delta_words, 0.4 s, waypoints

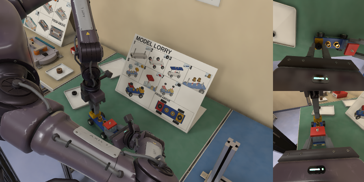R -68 757 608, -60 45 66, 74 0 67, 39. L -149 736 698, 0 100 0, 65 0 -76, 24. Base. Camera 807, 3 67 75, 100 -4 0

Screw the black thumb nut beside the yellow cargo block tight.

R right 0 tipaway 0 close 10 L up 1 cw 8 open 15 B500500500
